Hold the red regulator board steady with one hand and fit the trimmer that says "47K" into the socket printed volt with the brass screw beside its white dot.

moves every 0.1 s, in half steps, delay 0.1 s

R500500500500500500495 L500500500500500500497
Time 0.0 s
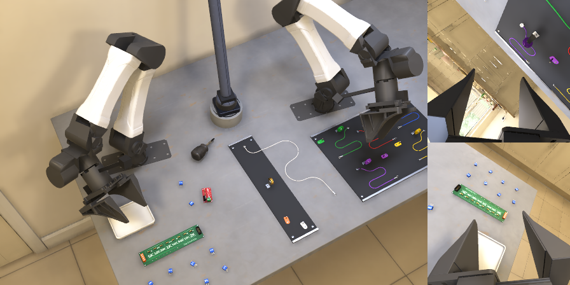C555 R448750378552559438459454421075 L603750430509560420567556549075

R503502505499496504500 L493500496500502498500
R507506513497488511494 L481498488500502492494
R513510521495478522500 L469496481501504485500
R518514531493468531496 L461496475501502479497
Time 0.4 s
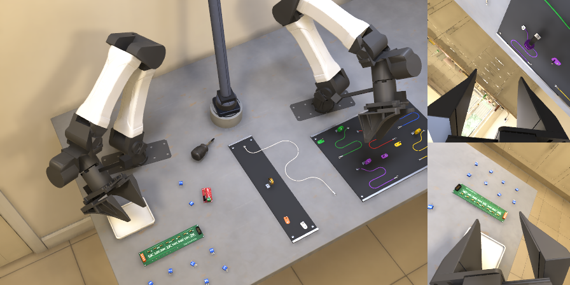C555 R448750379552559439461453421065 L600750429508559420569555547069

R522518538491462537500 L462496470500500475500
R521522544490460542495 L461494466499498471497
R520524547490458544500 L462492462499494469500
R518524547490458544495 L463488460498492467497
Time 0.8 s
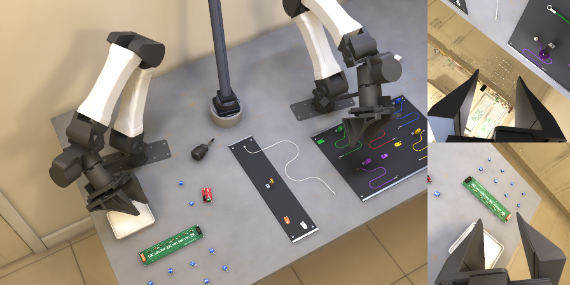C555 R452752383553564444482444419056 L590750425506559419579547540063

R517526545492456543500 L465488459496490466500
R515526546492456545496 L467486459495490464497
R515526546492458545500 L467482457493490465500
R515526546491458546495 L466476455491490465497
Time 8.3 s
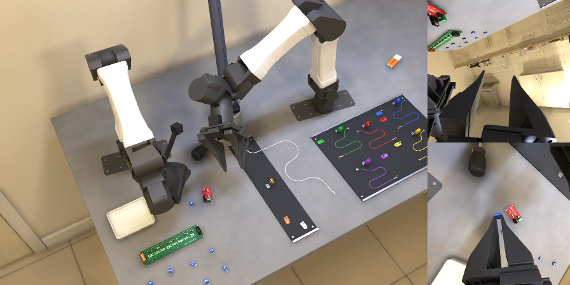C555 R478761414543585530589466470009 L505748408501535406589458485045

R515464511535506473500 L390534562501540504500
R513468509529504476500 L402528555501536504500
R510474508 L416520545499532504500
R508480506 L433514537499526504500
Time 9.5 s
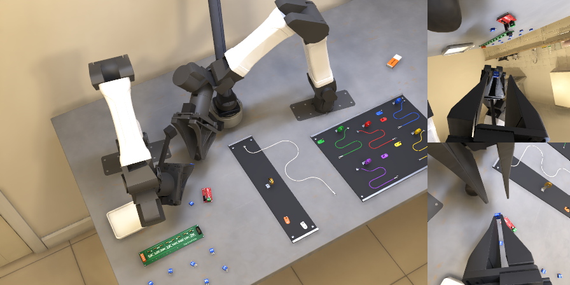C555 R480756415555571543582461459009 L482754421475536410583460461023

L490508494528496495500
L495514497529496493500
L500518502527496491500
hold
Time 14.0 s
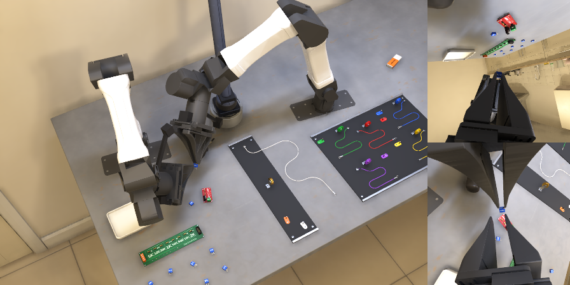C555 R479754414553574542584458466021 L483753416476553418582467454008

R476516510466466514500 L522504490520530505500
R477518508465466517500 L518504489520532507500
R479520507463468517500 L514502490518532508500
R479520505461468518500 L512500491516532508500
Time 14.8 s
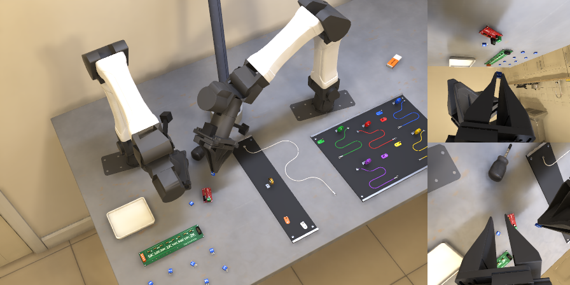C555 R475757419532591528593465509021 L494755411459564435572480434008

R480524503455466519500 L510500491517536510500
R482522500455468519500 L509502494517536510500
R485522497456468521500 L512504497516534508500
R487520497456470521500 L514506499516534508500
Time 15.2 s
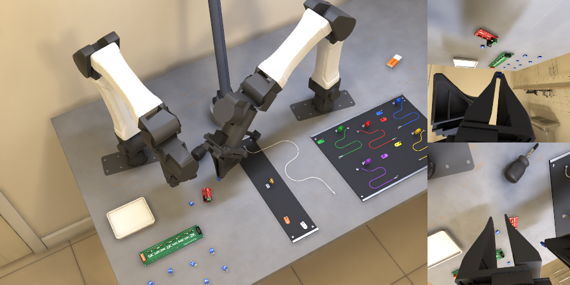C555 R473759421521597515591475533021 L497755407448567446564488424008

R491520496454472522500 L514506497518534506500
R495518495453472520496 L513506495517534504500
R498518492456474521500 L509508494517534502500
R504516491456474521500 L507514496517532502500
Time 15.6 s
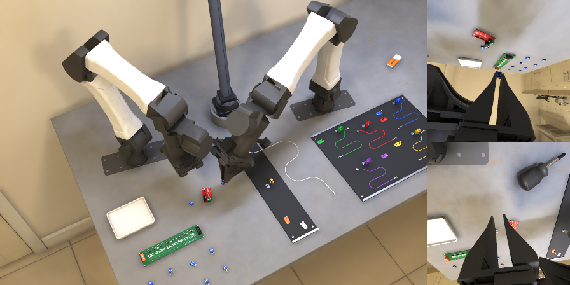C555 R472762424512599498584491553017 L500756404440568457555496417008

R508516490456474521500 L506516499516532500500
R512518489456474521495 L502514500516530498500
R515518486456474521500 L498514500514530497500
R519516485456474521500 L495514503513528495500
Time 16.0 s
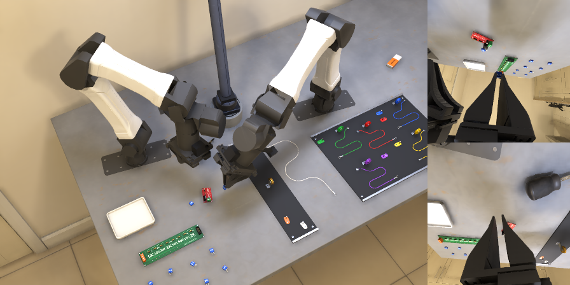C555 R473764425503598482573510567012 L501757401436570468545501411008

R523514486456474521500 L494518508511528493500
R530510487456474521497 L490518511510526491500
R533506484456474521500 L488520511510526489500
R535506481456474521500 L484520512507524488500
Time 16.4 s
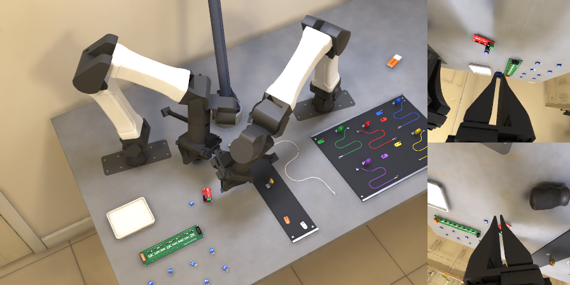C555 R477767425496593464558531575007 L499758400434572478535503406008

R534506479456474521500 L483522514507522486500
R536506477458472523500 L482524519507522486500
R541506474458472523500 L481526523504522485500
R544504469459472525497 L478526526504522483500
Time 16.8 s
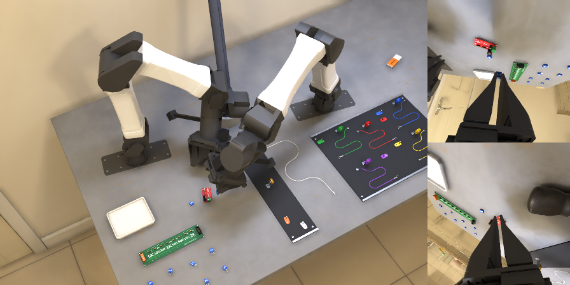C555 R481769424491584447542552575007 L496761400437576486526504404008

R545504466459472525500 L474526529502520481500
R544502462461472526500 L474526529501518479500
R542500461463472526500 L478524526499516480500
R538496462467474525500 L483522523499514480500
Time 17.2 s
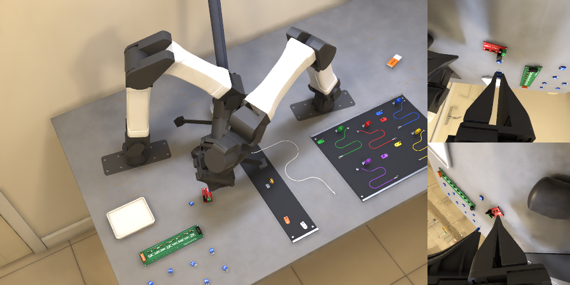C555 R487771421488572432525568569000 L490764404440580492516503401008

R532494463472478521500 L488520519498510482500
R524492472480484517500 L494516516499508486500
R515492478484488512500
hold
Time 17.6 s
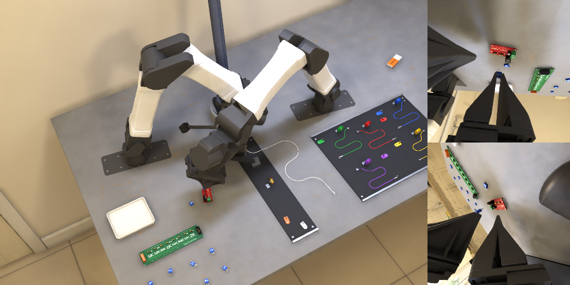C555 R492771417488563423512578562000 L487766407445584495511502401008

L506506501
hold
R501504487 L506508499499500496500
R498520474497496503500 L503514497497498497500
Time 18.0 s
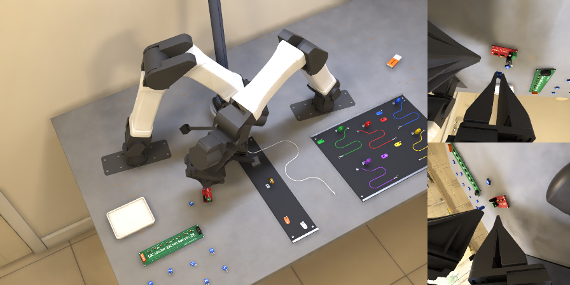C555 R492771416489561421509580560000 L487766407446584495511501401008

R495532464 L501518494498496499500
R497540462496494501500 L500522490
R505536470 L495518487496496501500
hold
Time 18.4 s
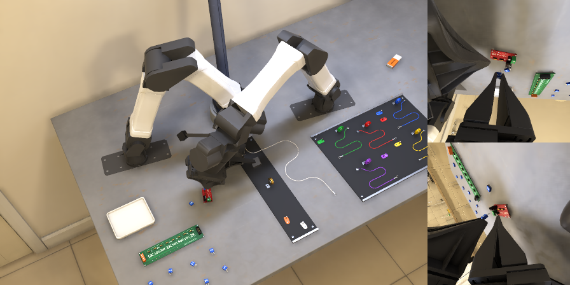C555 R489775412486560421507580559000 L487768407447585495511501401008

R514514488
hold
hold
R505504497 L500506498499496494500
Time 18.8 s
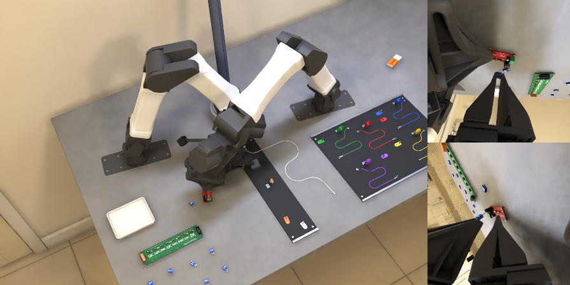C555 R490777410489560421507580559000 L487769407447584494512500401008

R506508499 L502508500500496490500
R506512499500500500500 L504510499502494483500
R506516499500500498500 L511510502503494477500
R507516502503502495500 L514514505504492474500
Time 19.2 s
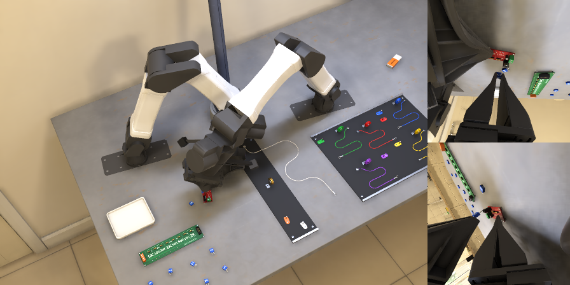C555 R491778410489560421507580559000 L486769406449586493512499401008

R506518509506504492500 L519516510506494474500
R507522513510506491500 L519516510506494476500
R508526517512506489500 L520514507505494478500
R506526517
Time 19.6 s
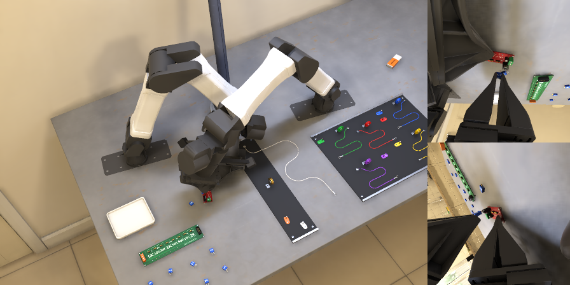C555 R491779410489559420507581559000 L486770406457590493513499401008

L516508506
hold
R508524515
hold
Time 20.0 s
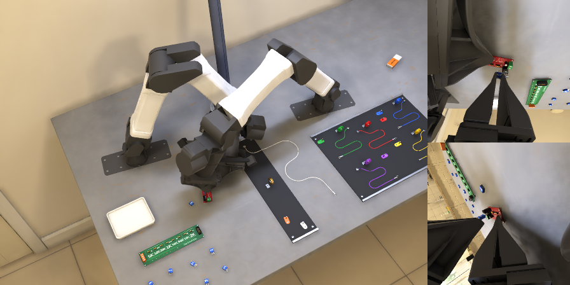C555 R491779410489559420507581559000 L487771407462592494515499401008

L502508501
L500510502
L500510502500498498500
L500508502
hold
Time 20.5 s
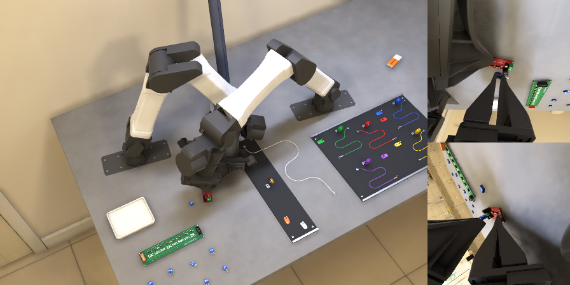C555 R491779410489559420507581559000 L488772407462592494515499401008

hold
hold
L495500497
L493500496
hold
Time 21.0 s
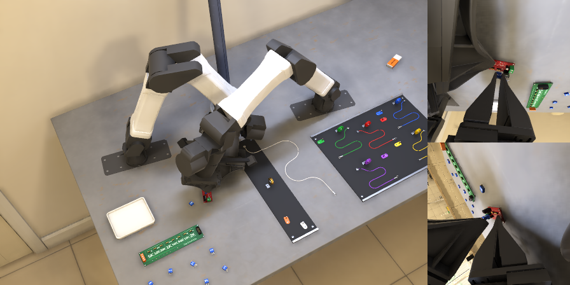C555 R491779410489559420507581559000 L488772407463593494515499401008

hold
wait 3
L500500498498498500500
hold
hold
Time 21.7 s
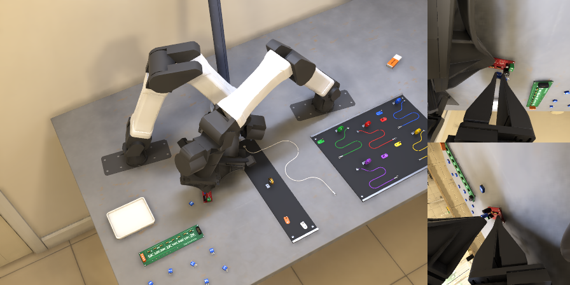C555 R491779410489559420507581559000 L487772407462592494515499401008

L500498498
hold
hold
hold
L498500499498500500500
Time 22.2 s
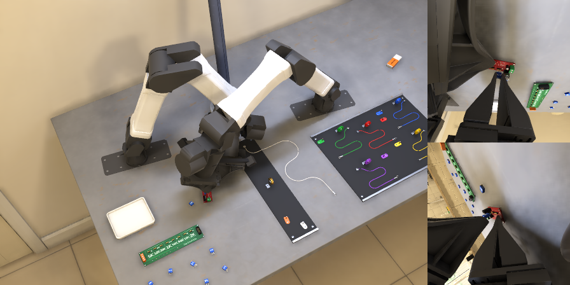C555 R491779410489559420507581559000 L487772407462592494515499401008

L500502498
L500506498
L500510498
hold
L500506498500500498500
hold
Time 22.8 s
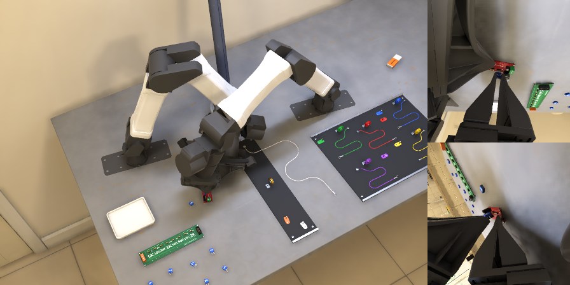C555 R491779410489559420507581559000 L487773407462592493515499401008

hold
L501510498
L502514500501500498500
L505518503
L505524505
L513534509504500493500
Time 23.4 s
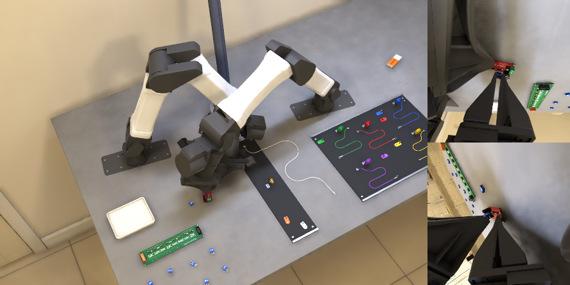C555 R491779410489559420507581559000 L487773407463593494515499401008

L522544513507500488500
L527550518511500485500
L532554523512500483500
L532554523514500482500
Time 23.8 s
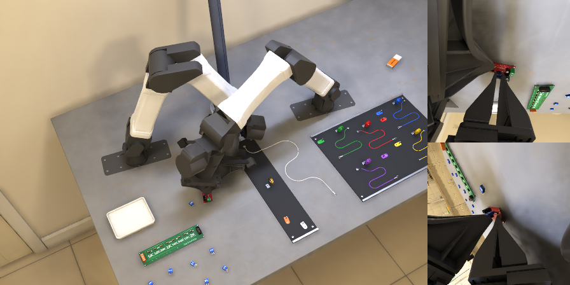C555 R491779410489559420507581559000 L488775407463593494515499401008

L530550522512500483500
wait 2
L520528514507500488500
L513514509504500493500
L505506505503500497500
L500500502502500500500
L496494501500500502500
L492488500499500502500
L491490498
L493492498499500502500
hold
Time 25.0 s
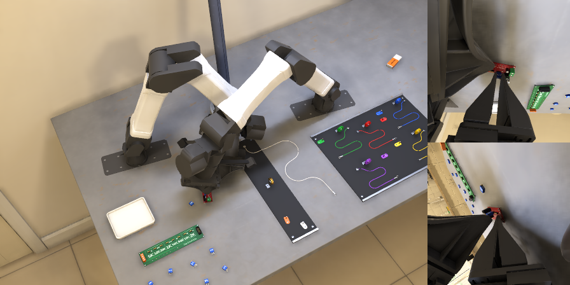C555 R491779410489559420507581559000 L487774407462592493515499401008

hold
L498504499500500500500
L500510500500500498506
hold
L502508500
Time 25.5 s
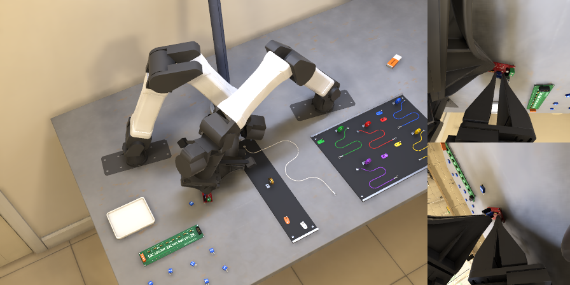C555 R491779410489559420507581559000 L487774407462592494515499401014

hold
hold
L500506502
hold
L500502502500500500500
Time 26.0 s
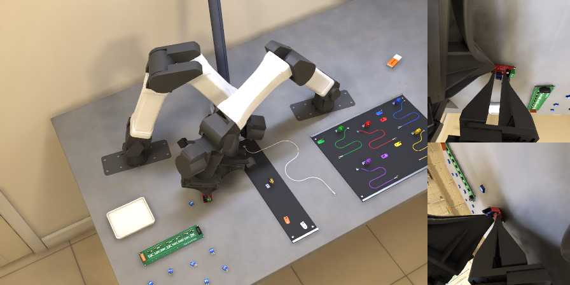C555 R491779410489559420507581559000 L487775408463593494515499401014

L500498500
L498484500
L498466500
R505518511508504492500 L498442492
R504512507505502495500 L502426483
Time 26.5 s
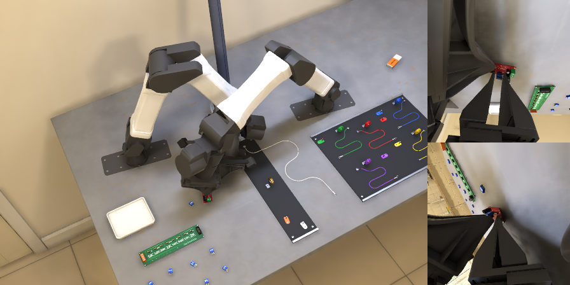C555 R491779410489559420507581559000 L487774407462592494514499401014

R503506503503502497500 L509424471
R501500504502500500500 L516438465505500495526
R502484508 L525456467508502490500
R503466514 L525466477
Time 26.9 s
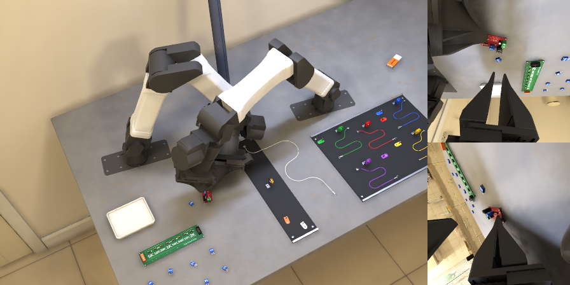C555 R490779410489559420506581558000 L485761401459591489516496401023

R503448520502502500500 L523482494
R497440523500502502530
R491442523
R486448520
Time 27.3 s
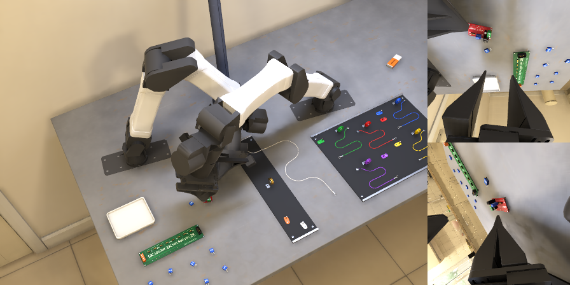C555 R493773412492559420508580559003 L486756396461591490516496401040

R485462514
hold
hold
hold
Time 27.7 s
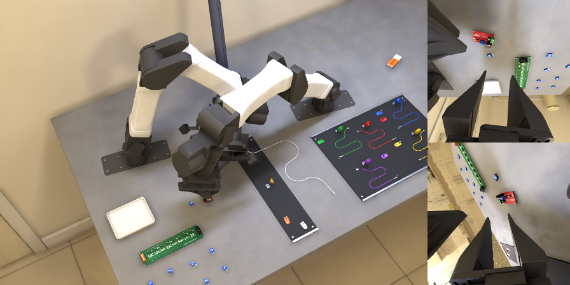C555 R493767415491559420507581558030 L488756397463593492516498401040

hold
hold
hold
hold
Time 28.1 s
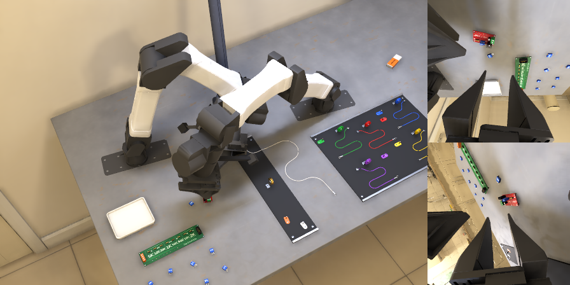C555 R492767415489558420506581558030 L488756397463593492516498401040

hold
hold
hold
hold
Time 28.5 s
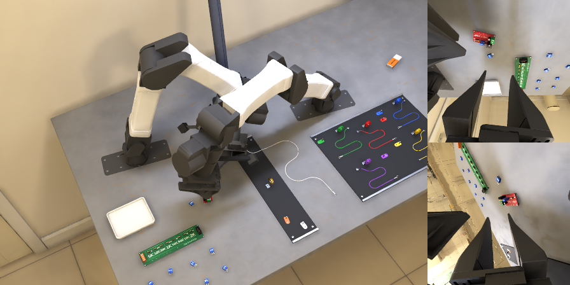C555 R492767415489558420506581558030 L488756397463593492516498401040

hold
hold
hold
hold
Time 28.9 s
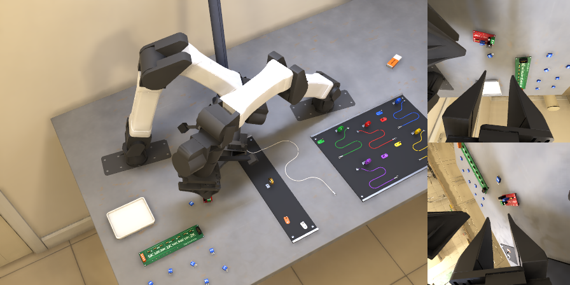C555 R492767415489558420506581558030 L488756397463593492516498401040

done
